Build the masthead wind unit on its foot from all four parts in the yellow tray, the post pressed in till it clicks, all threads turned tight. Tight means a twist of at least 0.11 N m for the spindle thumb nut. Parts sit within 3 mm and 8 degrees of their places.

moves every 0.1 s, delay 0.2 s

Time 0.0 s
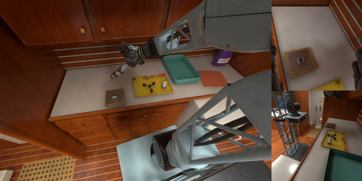C550 R473599386425558533522475594152t500408676i530590678m500590678r470590678e543501265

hold
Ri500503499r500503499
Ri500513494r500513494
Ri500520490r500520490
Ri500528483r500528483
Ri500522485r500522485
Ri500512491r500512491
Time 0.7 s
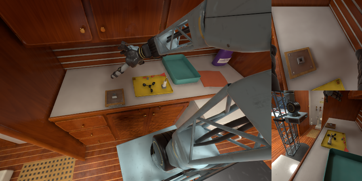C550 R473599386425558533522475594152t500408676i530611668m500590678r470611668e543501265

Ri500506495r500506495
Ri500503497r500503497
hold
R500502500i500502498r500502498
R500508500i500504496r500504496e500508500
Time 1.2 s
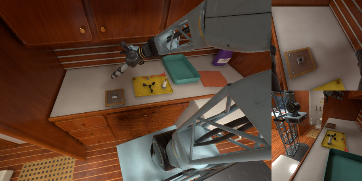C550 R473599386425558533522475594152t500407676i530623658m500590678r470623658e543501265

R500516500i500504496r500504496e500517499
R500523500e500522500
R500526500i500504496r500504496e499521503
R500524500e500520502
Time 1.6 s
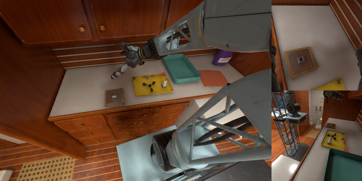C550 R473599386425558533522475594152t500407676i530622659m500590678r470622659e543501265

R500520500e500520500
R500520500e500520500
R500520500e500520500
R500519501e500520500
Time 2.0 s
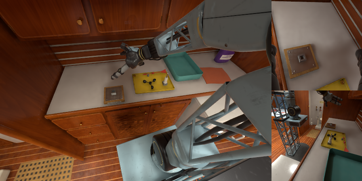C550 R473600386425558533522475594152t500407676i530622660m500590678r470622660e543501266

R501519500e500520499
R500517500e501521498
R500511500e501518496
hold
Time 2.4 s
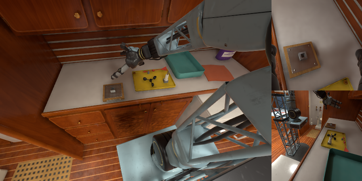C550 R473600386425558533522475594152t500407676i530622660m500590678r470622660e543502266

hold
hold
hold
hold
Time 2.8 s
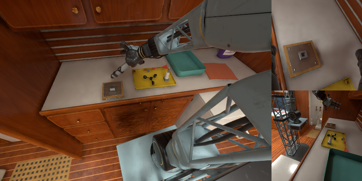C550 R473598386425558533522475594152t500407676i530622660m500590678r470622660e543501265

hold
hold
Re496500499
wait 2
Re494500499
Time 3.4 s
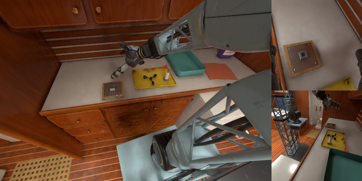C550 R473599386425558533522475594152t500407676i530622660m500590678r470622660e542501265

R502500501500501500500t500503500i500503497m500498500r500503497
R506502502498504500500t500506500m500494500
R513503503497507500500t500509500m500491500
R520505505495511500500t500510500m500490500
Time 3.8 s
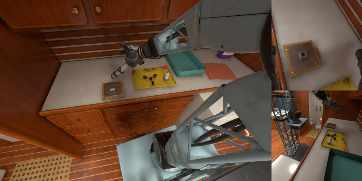C550 R474599386426558533523476594152t500409676i530622660m500589678r470622660e541501264

R524506506494515500500t500510499m500490499
R527507507493517500500t500509499m500490499
R529508508493517499500t500507500m500490500
R529508508493517499500t500506500m500490500
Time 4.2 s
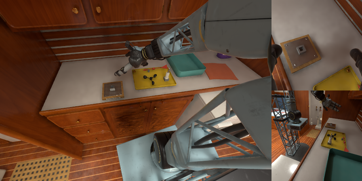C550 R483601389432561542540483590131t500421676i530621660m500575678r470621660e540502260

R528508508493517499500t500506500m500489500e493501492
R527507508493517499500t500507500m500488500e490501494
R526507508494516499500t500508500m500488500
R526507508494516499500t500508499m500489500
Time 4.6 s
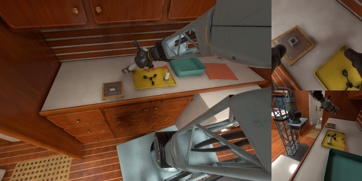C550 R495605393444566550562492578110t500429676i530621660m500562678r470621660e538502258

R528507508493517499500t500509500m500489500
R528508509492518499500t500509500m500489500
R528508509493518499500t500509500m500495500
R528508509493517499500t500509500m500495500
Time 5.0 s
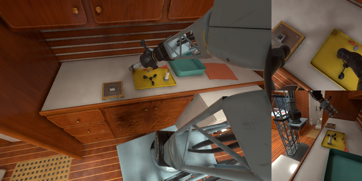C550 R508608396458572555579500561088t500438676i530621660m500549678r470621660e536502258

R529508509493517499500t500509500
R529508509492518499500t500509500
R528507509492518499500t500500499
R528507509493518499500t500506499i500502498m500488498r500502498
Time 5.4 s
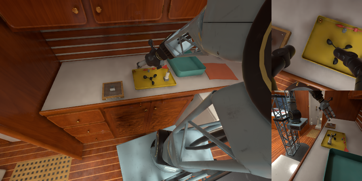C550 R520612400473578556592505538072t500447676i530621660m500543678r470621660e533502261

R528508510493517499500t500501500i500504497m500499500r500504497e501498517
R529508510493517500500t500505500m500502500e506498520
R529508510492518500500t500504500m500506501e507498521
R529508509492518499500e508499522
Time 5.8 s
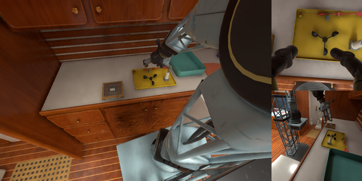C550 R532615404486584553599507515062t500451675i530621661m500537677r470621661e532501266

R528508509493517499500t500502500e509499524
R529508510493517499500e510500525
R529509510492518499500
R529508510492518499500
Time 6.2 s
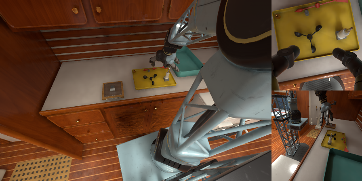C550 R546619408500590544599507485064t500455676i530625657m500542678r470625657e537501279

R529508510493517499500
R527508509493516499500
R523507508494514499500
R517505506496511499500
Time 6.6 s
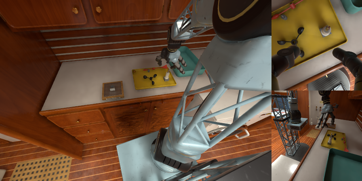C550 R557622412510594534593504462064t500455676i530625657m500542678r470625657e540501288

R511503504497507499500
R505501502
hold
R500500499500500500500
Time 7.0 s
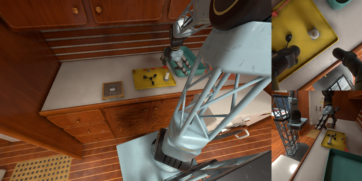C550 R566624415515596524585500447064t500455676i530625657m500542678r470625657e544502297

hold
R500501501t500502500m500498500
R500508503500501500500t500505500m500495500
R499517506500502500500
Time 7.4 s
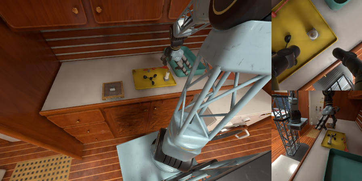C550 R566624415515596524585500447064t500455676i530625657m500542678r470625657e544502297

R499528509500503500500t500505500m500495500
R499534511500503500500t500505500m500495500
R500534511t500505500
R501529510501502500500i500499501m500494499r500499501
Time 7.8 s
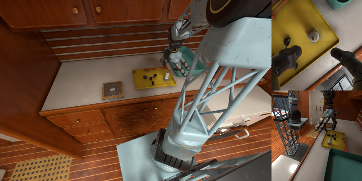C550 R565631417516596524583500444055t500459676i530625657m500538678r470625657e545504303

R502524507t500511498i500495504m500483496r500495504
R503522506t500501500i500500499m500499500r500500499
R504519505500500500500i500501499m500505501r500501499
R503515504m500509502
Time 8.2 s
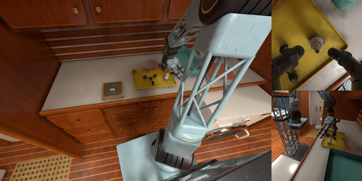C550 R566645421517596523581500442036t500467675i530622659m500526676r470622659e548507316

R501508502
hold
hold
hold
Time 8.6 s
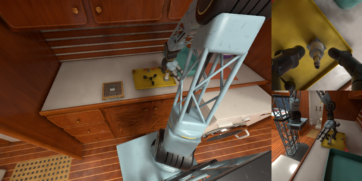C550 R567651423516596523581500442046t500464676i530624657m500533678r470624657e549509320

hold
R500502500t500503500m500497500
R500503500t500505500m500495500
R500503500
Rt500504500m500495500
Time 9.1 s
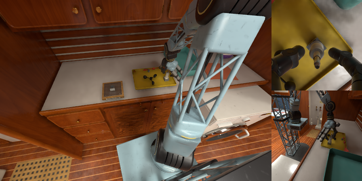C550 R567651423516596523581500442045t500465676i530624657m500533678r470624657e549509320

Rt500504500m500495500
Rt500504500m500495500
Rt500504500m500495500
Rt500504500m500495500
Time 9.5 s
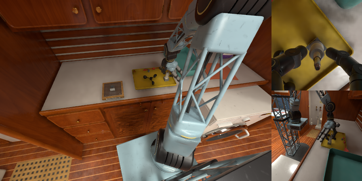C550 R567652423516596523581500442033t500470676i530624657m500526678r470624657e549509321

Rt500504500m500495500
Rt500504500m500499500
Rt500504499i500499501m500492497r500499501
Rt500514495i500494505m500477490r500494505
R501498500t500523490i500493506m500464482r500493506
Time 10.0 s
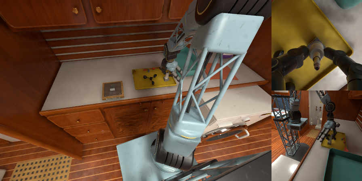C550 R567652423516596523581500442025t500475676i530624657m500522678r470624657e549509320

R500490500t500525489i500492506m500462481r500492506
R499480500t500525489i500492506m500462481r500492506
R497468499500499500500i500492506r500492506
R491461497500496500500i500492505r500492505
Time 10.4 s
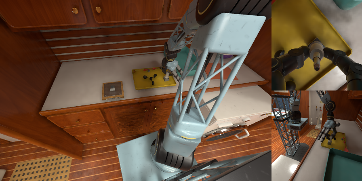C550 R567648423517596523581500442021t500476675i530615664m500520677r470615664e548508318

R477467492500490500500i500492505r500492505
R464479488500485500500i500492505r500492505
R457490486500482500500i500492505r500492505
R456496486500481500500i500492505r500492505
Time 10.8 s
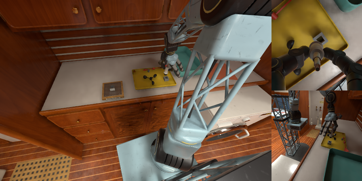C550 R558634420513596526589500453021t500476675i530606671m500520677r470606671e545504306

R456498485499481500500
R456498486499481501500
R456498485500481501500
R456498486500481501500
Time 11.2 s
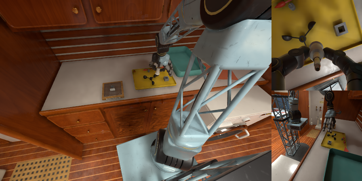C550 R541633414507596528597499477021t500476675i530599675m500520677r470599675e542503300

R456498486500481501500
R456498486499481501500
R456498485499482500500
R456498486500482500500
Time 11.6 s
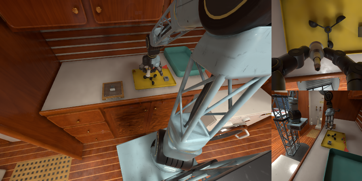C550 R519632407498596529600500509021t500476675i530598676m500520677r470598676e538502293

R456499486500481501500
R456498486500481501500
R456498486500481501500
R456499486499481501500
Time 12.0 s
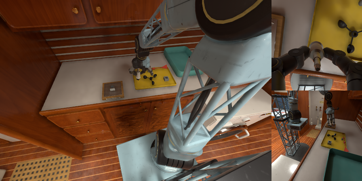C550 R500632401490596527593499536021t500476675i530598676m500520677r470598676e536501290

R456500486499481501500
R456500487500481501500
R456500487500481501500
R457501486500482500500
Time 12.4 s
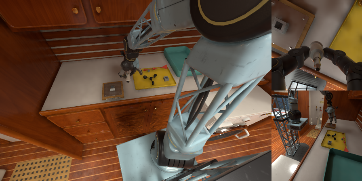C550 R481632394483596523579500561021t500476675i530598676m500520677r470598676e535502292

R460502488500483500500e500502514
R464501489500485501500
R475500492499489501500
R483500494499493501500
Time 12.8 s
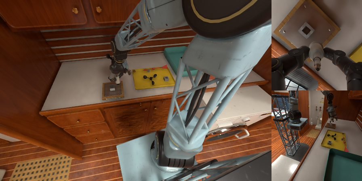C550 R464632389478596518561499579021t500476675i530598676m500520677r470598676e534502297

R492500498500496501500
R498500500
hold
hold
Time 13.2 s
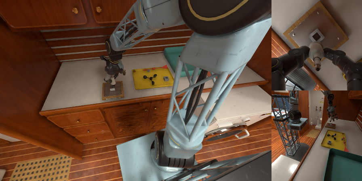C550 R459632387476596516555500583021t500476675i530598676m500520677r470598676e533503299

R495505503500501500500
R491510507
R488513509
R490512507
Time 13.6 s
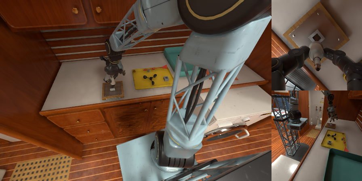C550 R457634389476596516556500583021t500476675i530598676m500520677r470598676e533503303

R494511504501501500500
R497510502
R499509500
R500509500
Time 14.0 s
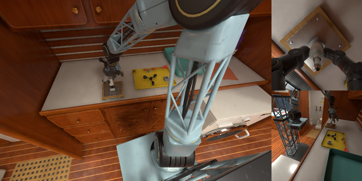C550 R454639391477596517557499582021t500476675i530598676m500520677r470598676e532505309

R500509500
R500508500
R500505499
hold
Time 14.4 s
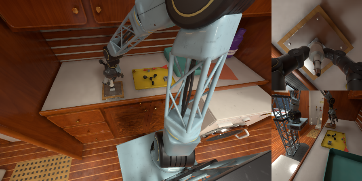C550 R454643391477596517557499582021t500476675i530598676m500520677r470598676e531506312

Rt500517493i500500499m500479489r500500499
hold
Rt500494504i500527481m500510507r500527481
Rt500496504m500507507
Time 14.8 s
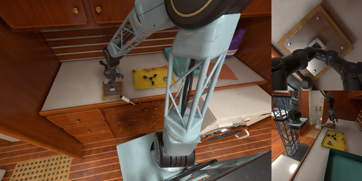C550 R454644391477596517557499582000t500486672i530597675m500503671r470597675e531506312

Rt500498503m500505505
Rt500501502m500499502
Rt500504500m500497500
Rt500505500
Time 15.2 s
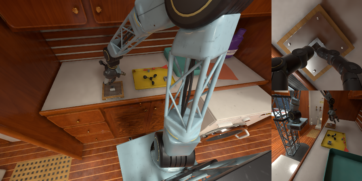C550 R454644391477596517557499582003t500483676i530624657m500509678r470624657e531506312

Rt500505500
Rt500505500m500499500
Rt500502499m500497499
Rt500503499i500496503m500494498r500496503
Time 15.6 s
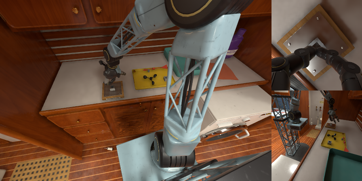C550 R454644391477596517557499582000t500487676i530624657m500508678r470624657e531506312

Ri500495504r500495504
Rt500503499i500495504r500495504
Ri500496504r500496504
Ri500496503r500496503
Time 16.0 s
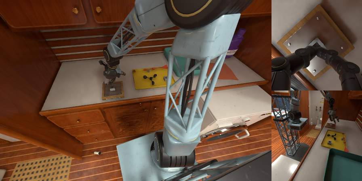C550 R454644391477596517557499582000t500487676i530620660m500507678r470620660e531506312

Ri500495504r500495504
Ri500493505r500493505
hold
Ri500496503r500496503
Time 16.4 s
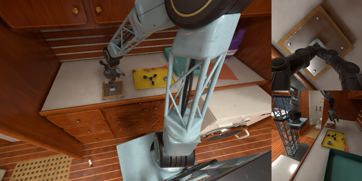C550 R454644391477596517557499582000t500487676i530615664m500507678r470615664e531506312

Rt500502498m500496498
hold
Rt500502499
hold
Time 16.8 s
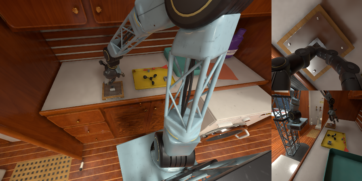C550 R454644391477596517557499582000t500487676i530611668m500507678r470611668e531506312

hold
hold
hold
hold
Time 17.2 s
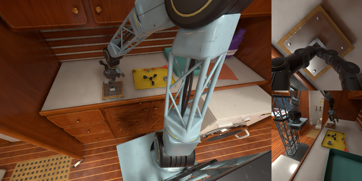C550 R454644391477596517557499582000t500487676i530611668m500507678r470611668e531506312

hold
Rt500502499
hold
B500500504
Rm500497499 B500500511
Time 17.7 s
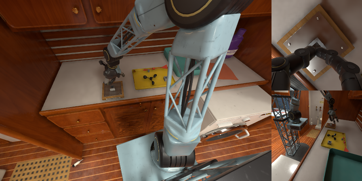C550 R454644391477596517557499582000t500487676i530611668m500507678r470611668e531506312

B500500518
B500500524
B500500531
R499500499 B500500537
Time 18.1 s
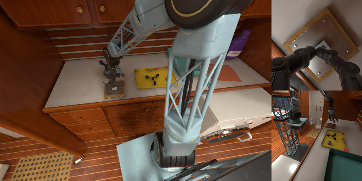C550 R454644391477596517557499582000t500487676i530611668m500507678r470611668e531506312

B500500543
B500500549
B500500554
B500500559
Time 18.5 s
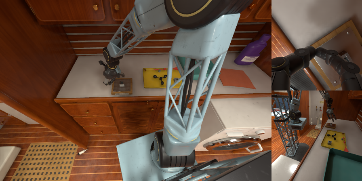C550 R453644391477596517557499582000t500487676i530611668m500507678r470611668e531506312

B500500563
B500500567
B500500571
R499500499 B500500574
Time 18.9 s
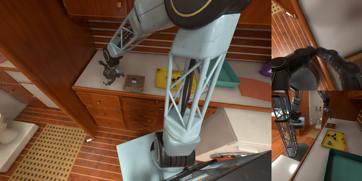C550 R453644391477596517557499582000t500487676i530611668m500507678r470611668e532506313

B500500576
B500500578
B500500580
B500500581
